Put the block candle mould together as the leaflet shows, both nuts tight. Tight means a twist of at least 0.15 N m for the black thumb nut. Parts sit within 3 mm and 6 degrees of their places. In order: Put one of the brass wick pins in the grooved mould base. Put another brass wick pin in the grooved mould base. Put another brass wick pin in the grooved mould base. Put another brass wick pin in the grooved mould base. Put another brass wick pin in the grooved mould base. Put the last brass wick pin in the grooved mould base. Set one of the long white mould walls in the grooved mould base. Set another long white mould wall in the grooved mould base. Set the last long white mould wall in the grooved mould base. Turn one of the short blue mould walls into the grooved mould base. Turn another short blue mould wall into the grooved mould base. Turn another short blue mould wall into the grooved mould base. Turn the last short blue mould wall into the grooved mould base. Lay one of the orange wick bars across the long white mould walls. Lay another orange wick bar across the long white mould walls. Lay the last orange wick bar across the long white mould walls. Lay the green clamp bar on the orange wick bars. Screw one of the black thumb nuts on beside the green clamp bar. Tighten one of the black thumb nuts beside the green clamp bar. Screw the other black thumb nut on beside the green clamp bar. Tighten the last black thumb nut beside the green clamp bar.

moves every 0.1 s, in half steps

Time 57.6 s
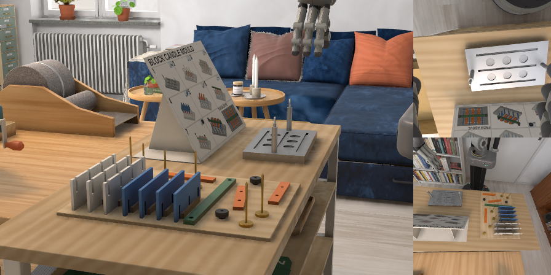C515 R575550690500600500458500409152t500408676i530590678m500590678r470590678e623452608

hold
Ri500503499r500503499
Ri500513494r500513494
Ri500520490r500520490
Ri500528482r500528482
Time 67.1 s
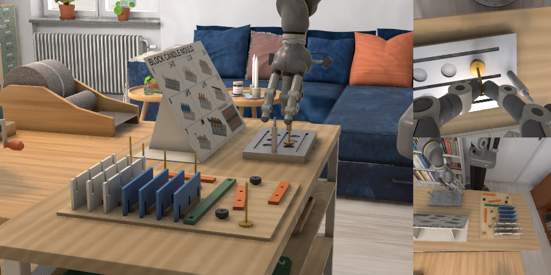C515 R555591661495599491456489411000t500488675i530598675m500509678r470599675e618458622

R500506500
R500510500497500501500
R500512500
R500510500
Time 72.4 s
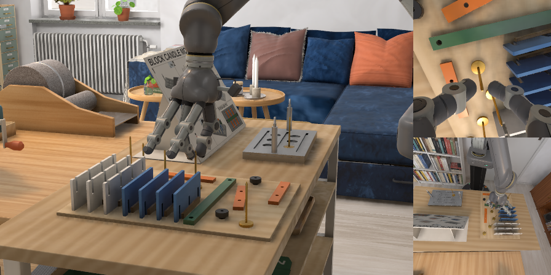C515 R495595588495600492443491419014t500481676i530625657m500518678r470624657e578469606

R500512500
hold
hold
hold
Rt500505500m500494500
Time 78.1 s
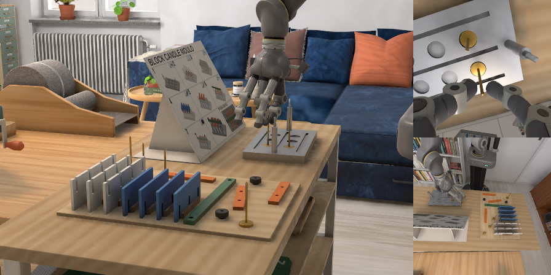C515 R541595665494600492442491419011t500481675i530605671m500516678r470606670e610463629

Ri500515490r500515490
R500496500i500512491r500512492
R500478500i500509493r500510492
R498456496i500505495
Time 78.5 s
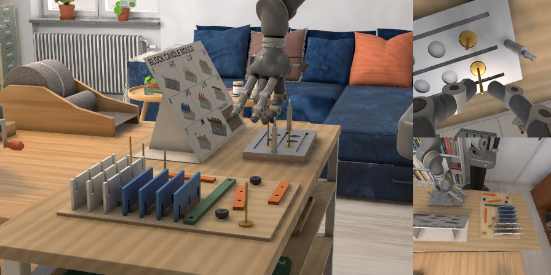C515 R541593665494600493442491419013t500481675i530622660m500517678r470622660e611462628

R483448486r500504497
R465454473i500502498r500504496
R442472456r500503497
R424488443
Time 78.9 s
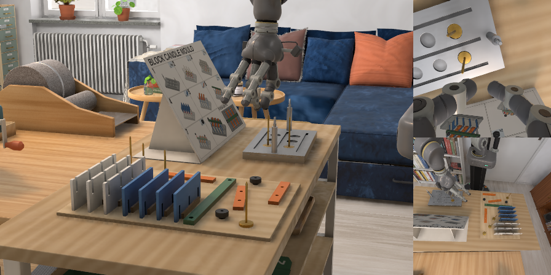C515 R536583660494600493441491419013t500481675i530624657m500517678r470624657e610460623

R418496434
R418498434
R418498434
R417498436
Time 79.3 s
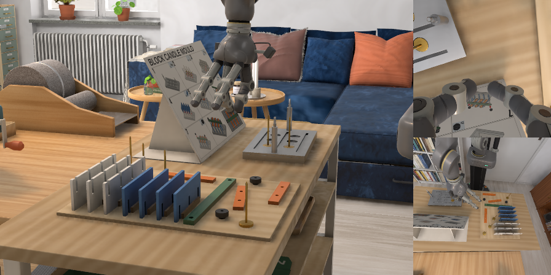C515 R516582644495600493441491419013t500481675i530625656m500517678r470625657e599463621

R417498436
R419498435499498502500
R419498435
R417498436e446530494
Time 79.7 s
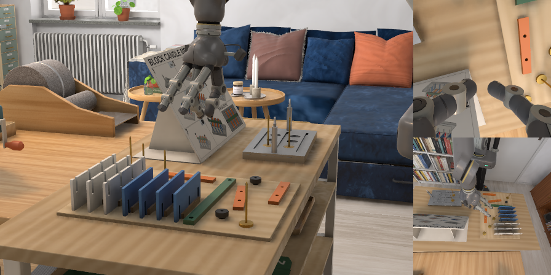C515 R497582630495600492442491419013t500481675i530625656m500517678r470625657e587468619

R416498433
R418498434
R419498435
R418498437
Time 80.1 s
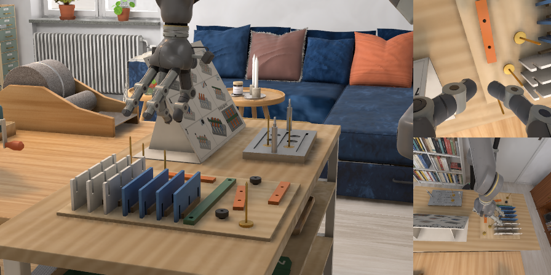C515 R479581615495600492442491419013t500481675i530625656m500517678r470625657e574476616

R423506442
R435516449500498500500
R459530467
R482536487
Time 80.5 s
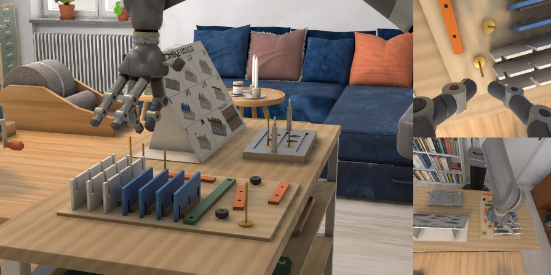C515 R465584605496600492443491419013t500481675i530625656m500517678r470625657e562486610

R497524498
R500510500
hold
hold
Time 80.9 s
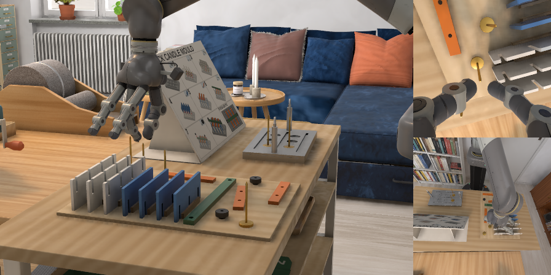C515 R464589604495600492443491419013t500481675i530625656m500517678r470625657e561488611

hold
hold
R503512499501500503500
R503526499
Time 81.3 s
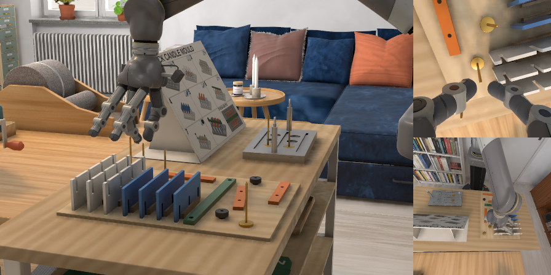C515 R464591604494600492443490419013t500481675i530625656m500517678r470625657e561487611

R502530501
R500528500
R500520500
R500510500
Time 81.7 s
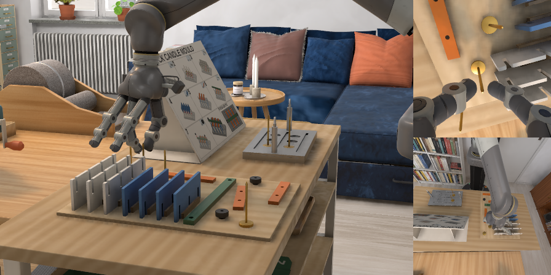C515 R464596604494600492443490419013t500481675i530625656m500517678r470625657e560489612

R500504500
hold
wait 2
Rt500504500m500495500
hold
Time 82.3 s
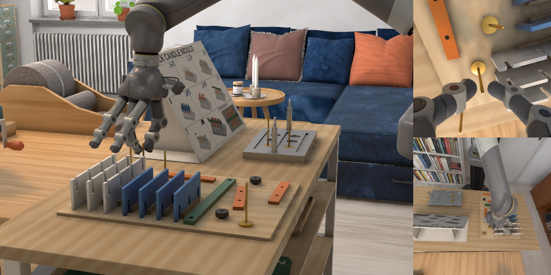C515 R464596604494600492443490419013t500481675i530625656m500517678r470625657e560490612

Rm500495500
Rt500504500m500495500
Rt500504500m500495500
Rm500495500
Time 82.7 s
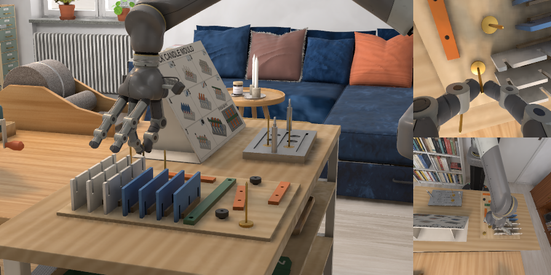C515 R464596604494600492443490419002t500486676i530625656m500511678r470625657e560490612

Rt500501499m500497498
Rt500505498i500495504m500490495r500495504
Rt500509496i500493506m500484492r500493506
Rt500511495i500493506m500483492r500493506
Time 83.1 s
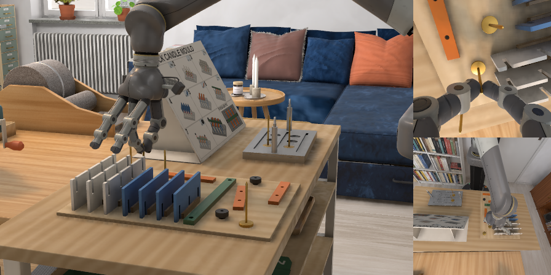C515 R464596604494600492443490419000t500486675i530621659m500509678r470621660e560490612

R502490501i500492506r500492506
R502470501i500492506r500492506
R511448509i500492506r500492506
R525428521i500492505r500492505
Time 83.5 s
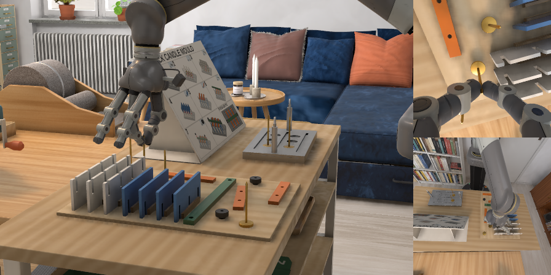C515 R465590605494600492443490419000t500487675i530612667m500509677r470612667e562486611

R541426537i500492505r500492505
R555438552i500492505r500492505
R565456563i500492505r500492505
R571470566i500492504r500492504
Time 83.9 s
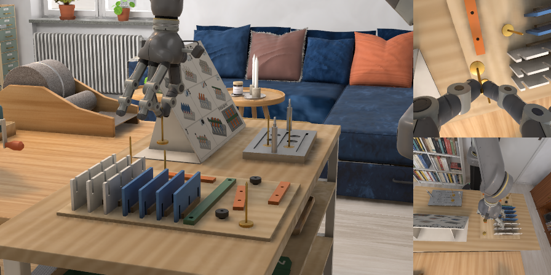C515 R477576615493599493443490419000t500487675i530603672m500509677r470603673e575475614

R574480568
R576486569i500495502
R576488569i500496502r500497501
R576488569498502499500e555476520
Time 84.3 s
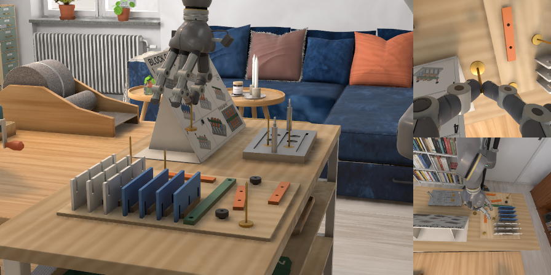C515 R493573631493599492443490419000t500487675i530596676m500509677r470597675e588467618

R576488569
R575490571
R574490568
R576488569
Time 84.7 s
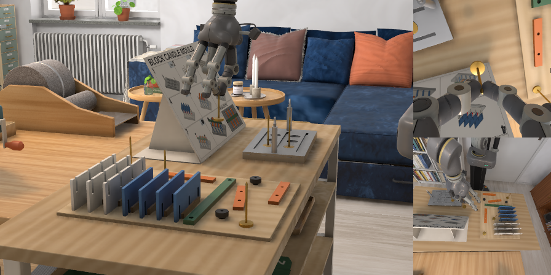C515 R510570646493599492442489419000t500487675i530594677m500509677r470595676e600462620

R576490569
R575492571
R573498570
R574506568
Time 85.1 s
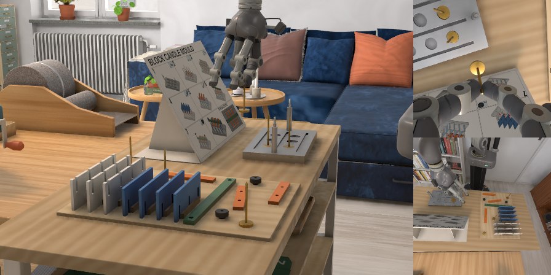C515 R525569660493599492442489419000t500487675i530594677m500509677r470595676e609459621

R573522565499502497500
R569536565
R557554553
R543574538
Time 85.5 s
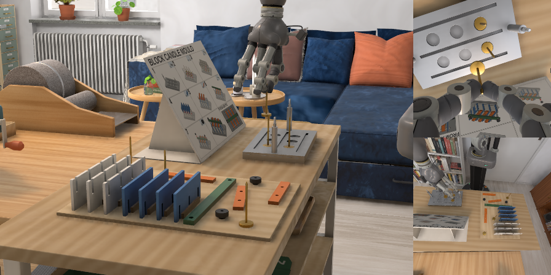C515 R541575674494599491441489420000t500487675i530594677m500509677r470595676e614461627

R524574523
R510560510
R504538500
R501518498
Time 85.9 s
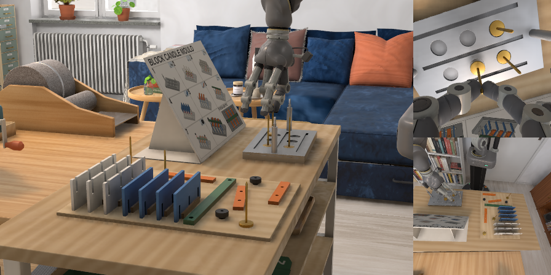C515 R546590678494599491442489420000t500487675i530594677m500509677r470595676e612465633

hold
R500500500
hold
hold
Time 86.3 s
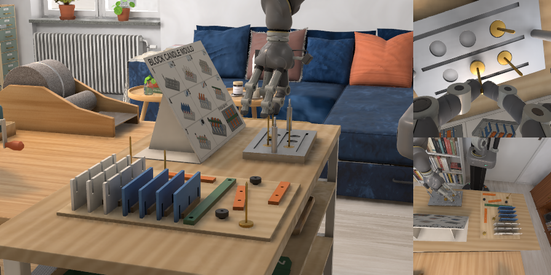C515 R545591678494599491441490420000t500487675i530594677m500509677r470595676e612465633

R498502499
R498508499
R498510499
R500510500
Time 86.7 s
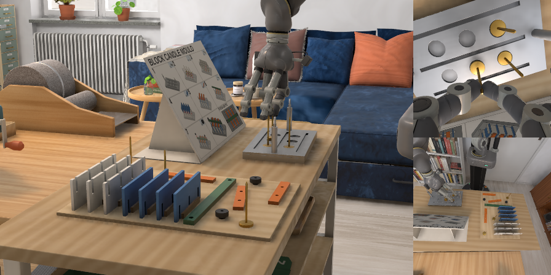C515 R545592678494599491441490420000t500487675i530594677m500509677r470595676e612466634

R500510500
R500510500
R500506500
hold
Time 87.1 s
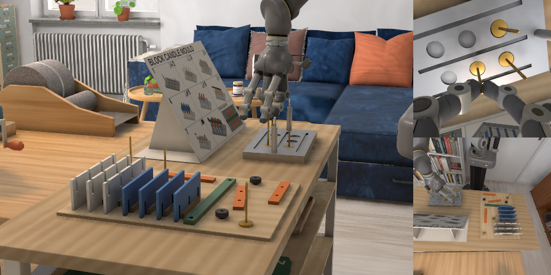C515 R545594678494599491441490420000t500487675i530594677m500509677r470595676e611467635

hold
R500500500t500505498m500492497
Rt500501500m500499500
Rt500498500m500501500
Rt500497500m500502500
Rt500496499m500503499
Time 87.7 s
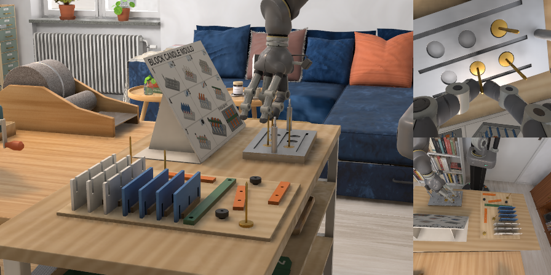C515 R545594678494599491441490420003t500485675i530594677m500511678r470595676e611466635

Rt500496500m500504500
Ri500504498m500505500r500504498
Ri500516491r500515492
R500488500i500517491m500503500r500520488
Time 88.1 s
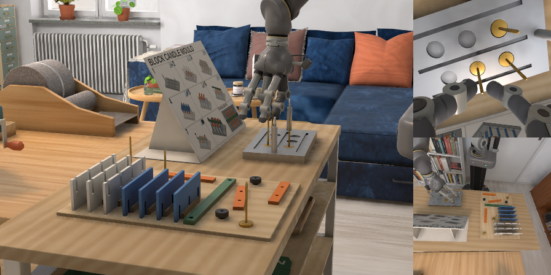C515 R545594678494599491441490420011t500482675i530599674m500516678r470600674e611467635

R500466500i500516490r500519488
R494450490t500499501i500515489r500516489
R481448473i500513490
R462462453500502500500r500506495
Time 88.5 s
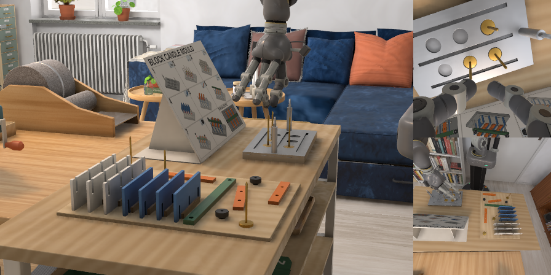C515 R542584674494599492441490420013t500481676i530621660m500517678r470623659e613463630

R446482432500504500500i500506496
R438494419500504500500r500501498
R436498415500504500500r500504496
R436498415500504500500
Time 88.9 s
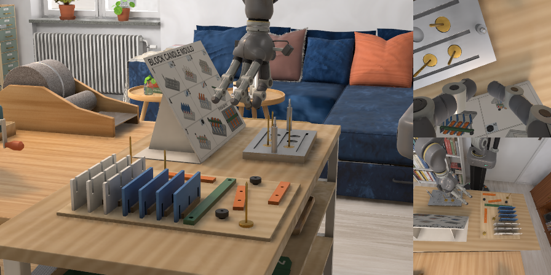C515 R529582656494599492438490422013t500480676i530624658m500517678r470620661e607461623

R436498415500504500500i500501499r500505496
R436498415500504500500r500505496
R435498417500504500500
R437498418500504500500r500501499
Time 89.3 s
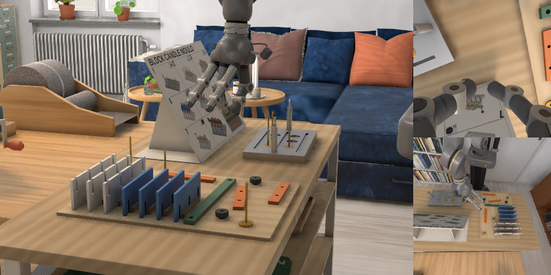C515 R514582638494600493436491424013t500480676i530623658m500517678r470624658e600461618

R438498416499504502500r500501499
R436498415499504502500
R435496417500504500500e460516486
R435498417500504500500
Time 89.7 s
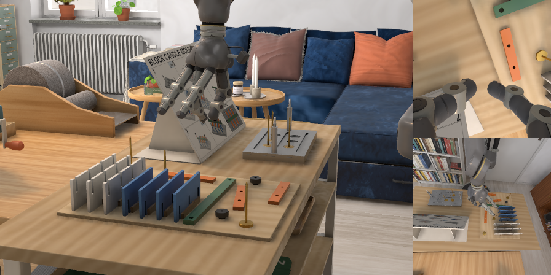C515 R500582619494600493433491426013t500480676i530623658m500517678r470624658e591464614

R436498415499504502500
R438498416499504502500
R436498415500504500500
R438504419500504500500
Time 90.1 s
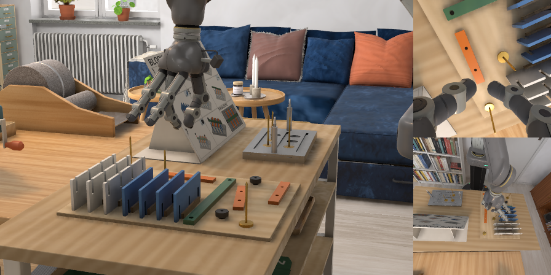C515 R487581602494600493431491428013t500480676i530623658m500517678r470624658e580469609

R443512426499504502500
R457522446
R479532472
R493532492
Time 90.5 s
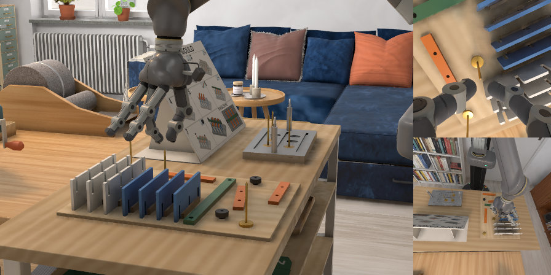C515 R478586590494600493430491430013t500480676i530623658m500517678r470624658e571474604

R500518500
R500506500
hold
hold
hold
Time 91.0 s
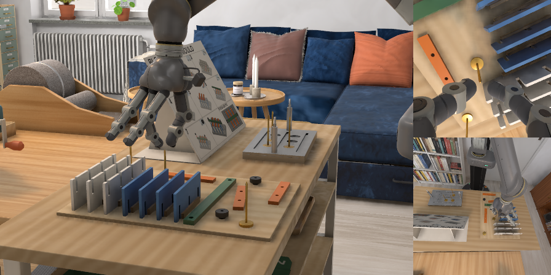C515 R478589590493600493430490430013t500480676i530623658m500517678r470624658e570475605

R499512502
R501524503502502501500
R502530501
R501528498500500500500
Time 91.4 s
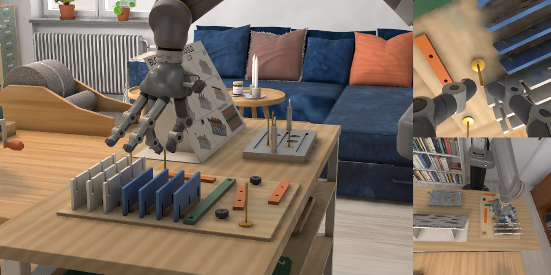C515 R478592590493600494429490430013t500480676i530623658m500517678r470624658e569476605

R500520500
R499512502
hold
hold
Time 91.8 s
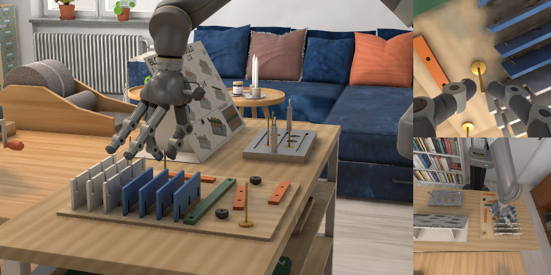C515 R478596590493600493429490430013t500480676i530623658m500517678r470624658e567478605

hold
Rt500505500m500496500r500501499
hold
Rt500506500m500496500
Rt500506500m500495500
Rt500505500
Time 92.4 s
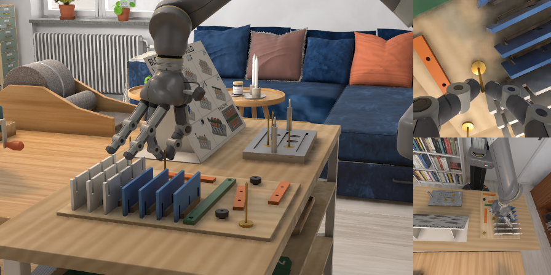C515 R478596590493600493429490430003t500486676i530623658m500513678r470623659e568478605

Rt500505500m500495500
R502490501t500503498i500501499m500496498
R503470502t500507497i500498502m500489495r500499501
R516450516t500510494i500494505m500483491r500494505
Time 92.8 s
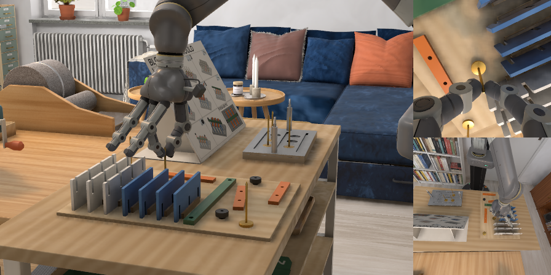C515 R478593590493600493429490430000t500488676i530622659m500511678r470622659e569476605

R537440540500502500500t500511495i500491507m500483492r500491507
R556446560500504500500t500511495i500491507m500483492r500491507
R567460568498506499500i500493505r500492506
R571470573499506497500r500492505
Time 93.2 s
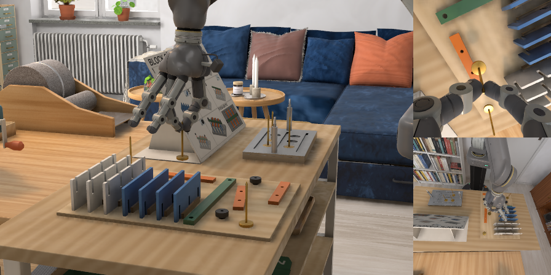C515 R489582602492599493428490432000t500489675i530609669m500511677r470613667e582467608

R572474576501504498500i500499501r500493505
R572476576500504500500r500494504
R572476576498506499500r500494503
R572474576499506497500r500499501
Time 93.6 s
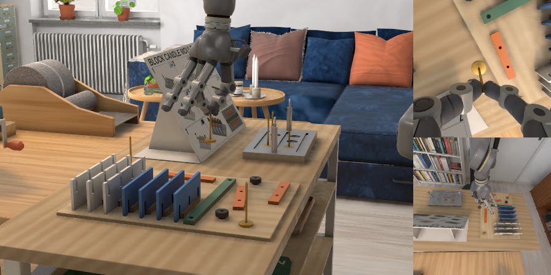C515 R505576619492599493425489435000t500489675i530608670m500511677r470605672e596459609

R572474576501504498500r500499500
R571476573501504498500r500498501
R573476574499506497500r500502499
R572476576498506499500
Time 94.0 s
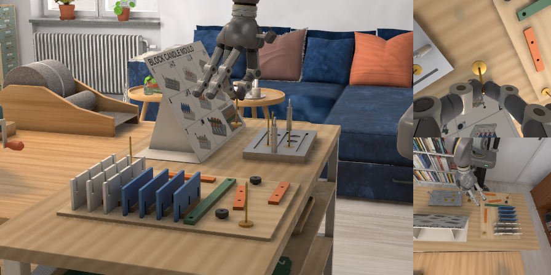C515 R519571633492599494423490437000t500489675i530608670m500511677r470599675e608455608

R572476576500504500500
R572480576501504498500
R574488577499506497500
R574496577501506498500
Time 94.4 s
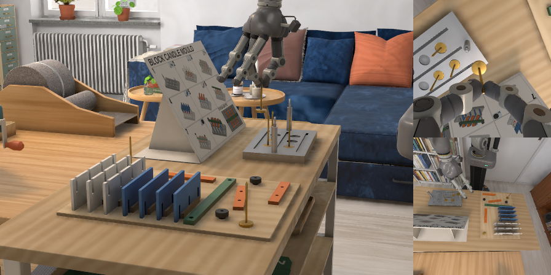C515 R535567650491599494421489440000t500489675i530608670m500511677r470606672e616452607

R574506577501506498500
R569522572500504500500
R564542569500504500500
R553564556e504514549
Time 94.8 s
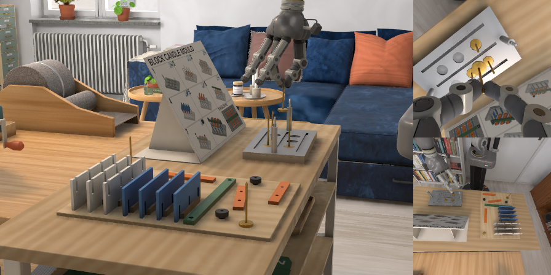C515 R553571669491599494418489443000t500489675i530608670m500511677r470606672e619453611

R537582540501502498500
R522582522
R507566508
R502540501502502501500
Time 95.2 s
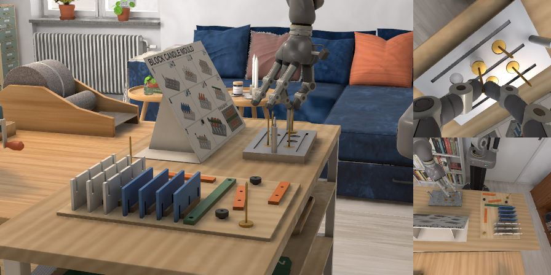C515 R559588675492599494418489444000t500489675i530608670m500511677r470606672e617458622

R501518498
R499506497
R498502499
hold
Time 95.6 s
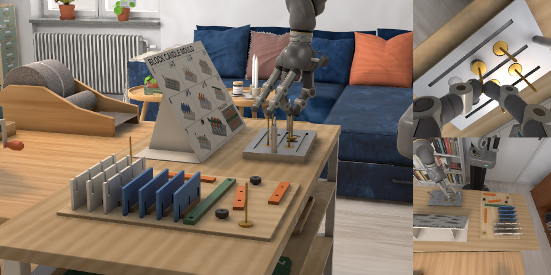C515 R559591674491599494417489445000t500489675i530608670m500511677r470606672e617458623

hold
R502498501
R501500503501498498500
R501504503
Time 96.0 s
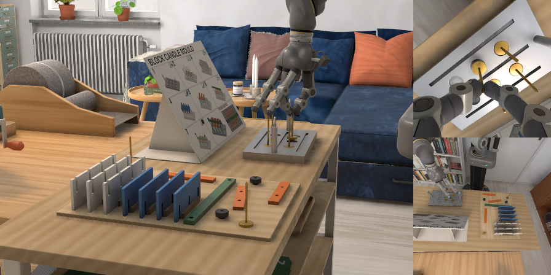C515 R559591675492600495418490444000t500489675i530608670m500511677r470606672e617458623

R500506500
R500508500
R500510500
R500512500
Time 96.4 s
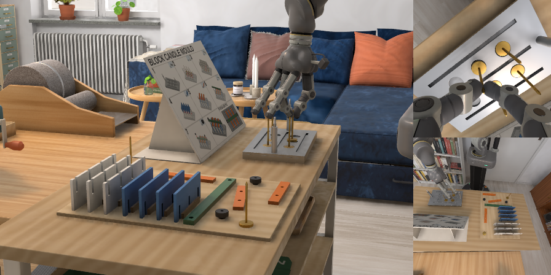C515 R559593675492600495418490444000t500489675i530608670m500511677r470606672e616459625

R500510500
hold
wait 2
Rt500506498m500491497r500501499
Rt500501500m500499500r500501500
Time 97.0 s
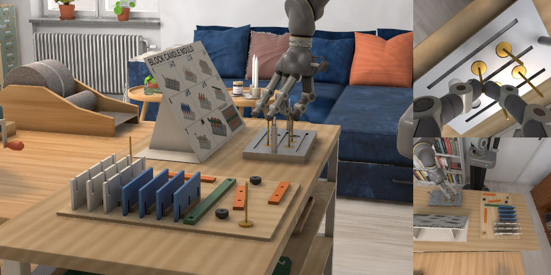C515 R559594675492600495418490444000t500488676i530608670m500511678r470605672e616460625

Rt500498500m500501500
Rt500497500m500503500r500501499
R500502500t500496499m500503499
Rt500494500i500505497m500505500r500505497
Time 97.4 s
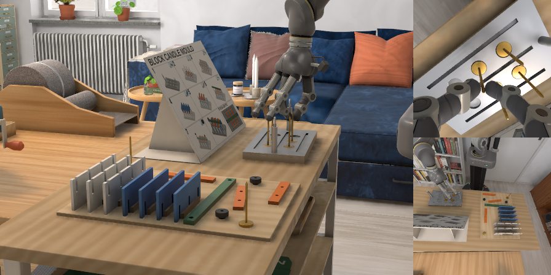C515 R559594675492600495418490444006t500485676i530608670m500514678r470606671e616460625

Ri500509494m500503500r500512492
Ri500511491r500512491
Rt500498500i500510492m500501500r500511491
Ri500509492r500509492
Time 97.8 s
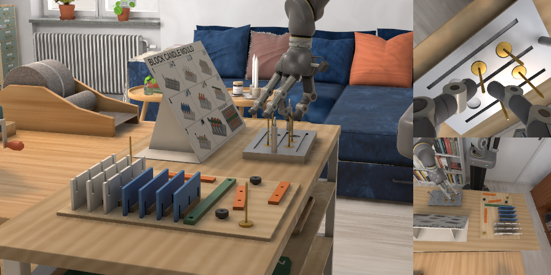C515 R559594675492600495418490444013t500481676i530620661m500517678r470616664e616460625

R500488500i500506495r500509492
R500466500r500509492
R496452486
R490452465500502500500r500505496
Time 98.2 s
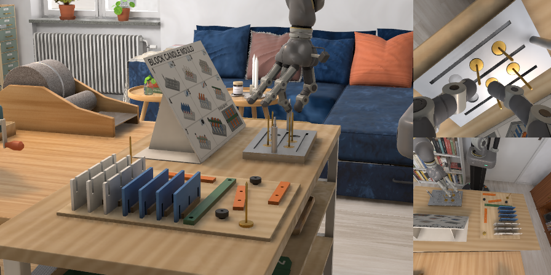C515 R558587673492600495418490444013t500481676i530625657m500517678r470622659e617457621

R482464439r500504496
R477482415498502499500r500502498
R473494402498504499500
R471498398
